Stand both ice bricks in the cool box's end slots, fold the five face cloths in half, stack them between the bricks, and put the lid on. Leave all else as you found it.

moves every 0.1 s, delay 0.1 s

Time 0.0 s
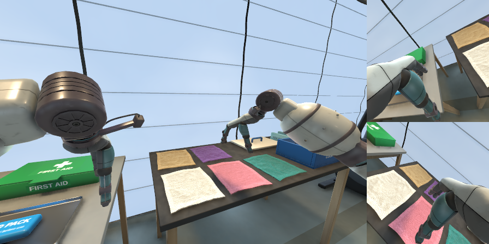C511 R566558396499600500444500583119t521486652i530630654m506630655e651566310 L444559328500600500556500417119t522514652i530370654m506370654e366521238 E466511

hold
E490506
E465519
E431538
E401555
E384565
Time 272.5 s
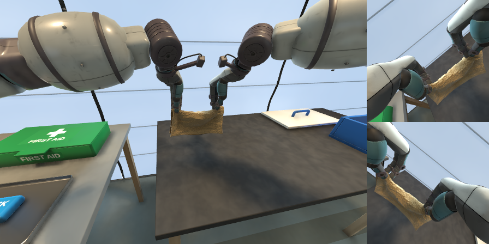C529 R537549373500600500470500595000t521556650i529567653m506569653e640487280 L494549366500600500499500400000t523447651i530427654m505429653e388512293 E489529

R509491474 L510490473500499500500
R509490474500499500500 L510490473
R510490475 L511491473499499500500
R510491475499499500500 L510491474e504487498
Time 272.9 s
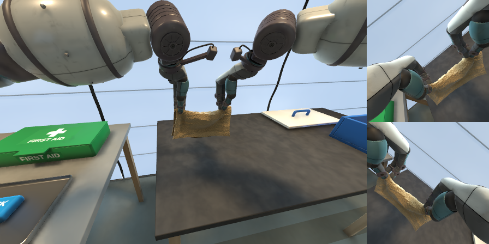C529 R541546364500600501469499595000t521556650i529567653m506569653e646489275 L498546357500600501500501400000t523447651i530427654m505429653e388510293 E489529

R509491475499499500500e514510486 L511491474499499500500
R509491475e514512486 L510490473
R509492474499499499500 L510491473
R509491476 L509490474500499501500
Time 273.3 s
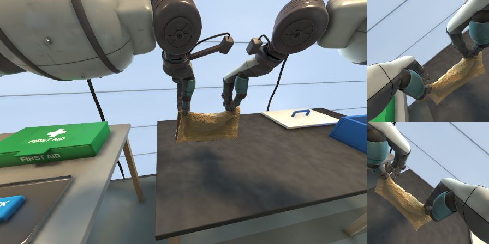C529 R545542352500600501468499595000t521556650i529567653m506569653e653495267 L502542344500600500501500400000t523447651i530427654m505429653e390505292 E489529

R507492480499499500500 L508492479
R505494485 L506495484499499500500
R503498493 L503498492
L501500498
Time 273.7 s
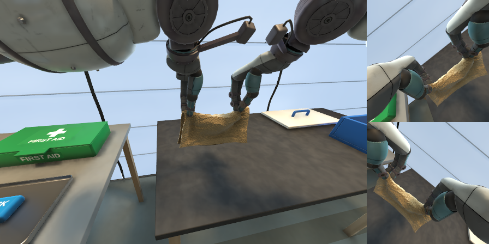C528 R548539345500600500467500594000t521556650i529567653m506569653e656498263 L505539336500600500502500400000t523447651i530427654m505429653e392502292 E489529

hold
R500500500
hold
hold
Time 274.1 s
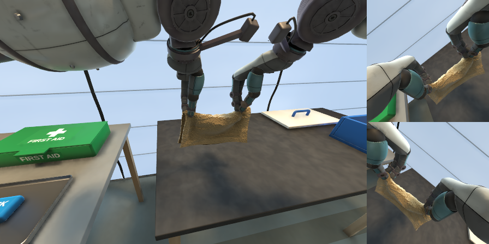C529 R548539344500600500467500594000t521556650i529567653m506569653e657498263 L505539336500600500502500400000t523447651i530427654m505429653e392502292 E489529

hold
hold
B500499500
B499497500
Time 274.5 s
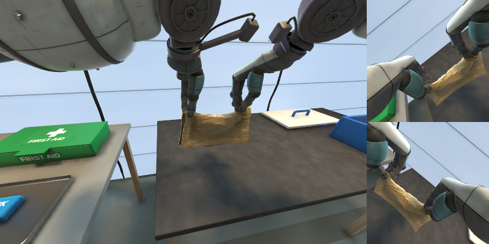C529 R548539344500600500467500594000t521556650i529567653m506569653e657498263 L505539336500600500502500400000t523447651i530427654m505429653e392502292 E489529

B498494500
B497492500
B496489500
B495486500
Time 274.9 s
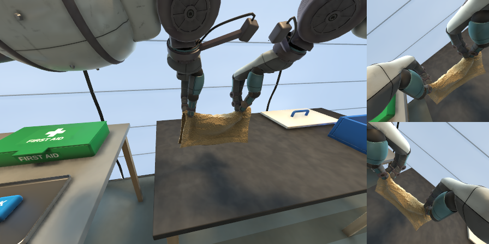C529 R548539345500600500467500594000t521556650i529567653m506569653e657498263 L505539336500600500502500400000t523447651i530427654m505429653e393502292 E489529

B494483500
B493481499
B492479499
B491477499
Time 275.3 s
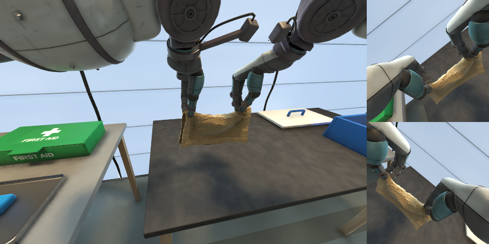C529 R548539345500600500467500594000t521556650i529567653m506569653e658498262 L505539336500600500502500400000t523447651i530427654m505429653e393502292 E489529

B491475500
B490472500
B489470500
B488468499
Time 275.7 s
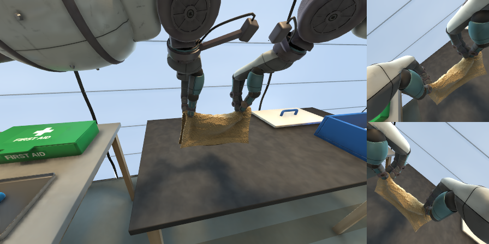C529 R548539345500600500467500594000t521556650i529567653m506569653e657498263 L505539336500600500502500400000t523447651i530427654m505429653e392502292 E489529

B488467499
B487465499
B487463500
B486462500
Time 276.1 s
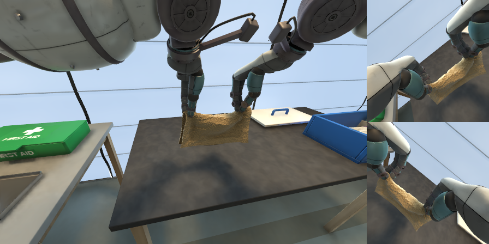C529 R548539345500600500467500594000t521556650i529567653m506569653e659498262 L505539336500600500502500400000t523447651i530427654m505429653e394502291 E489529

B486461500
B485460499
B485459499
B485458499
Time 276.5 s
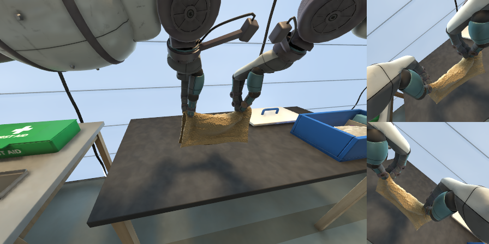C529 R548539345500600500467500594000t521556650i529567653m506569653e657498263 L505539336500600500502500400000t523447651i530427654m505429653e392502292 E489529

B485458499
B484457499
B484457499
B484457500
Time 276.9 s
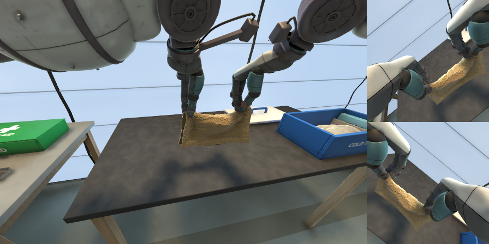C529 R548539344500600500467500594000t521556650i529567653m506569653e659498262 L505539336500600500502500400000t523447651i530427654m505429653e395502291 E489529

B484458500
B484458499
B485458499
B485458499
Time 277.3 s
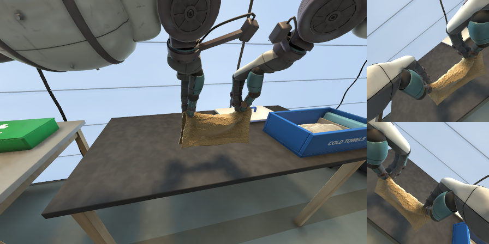C529 R548539345500600500467500594000t521556650i529567653m506569653e659498262 L505539336500600500502500400000t523447651i530427654m505429653e395502292 E489529

B485459499
B486460499
B486462500
B486463500
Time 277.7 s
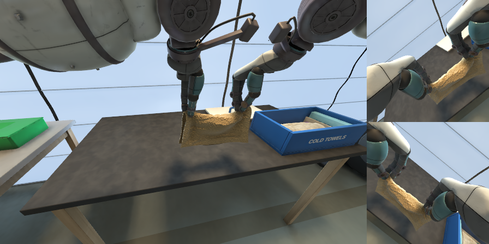C529 R548539345500600500467500594000t521556650i529567653m506569653e658498263 L505539336500600500502500400000t523447651i530427654m505429653e394502292 E489529

B487464499
B488466499
B488468499
B489469500
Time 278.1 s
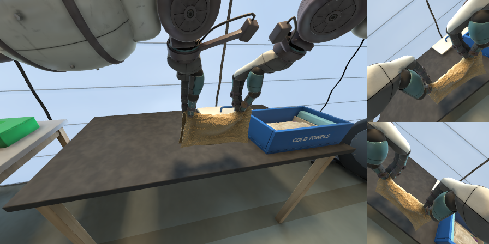C529 R548539345500600500467500594000t521556650i529567653m506569653e658498262 L505539336500600500502500400000t523447651i530427654m505429653e394502292 E489529

B489471500
B490473500
B491476499
B492478499
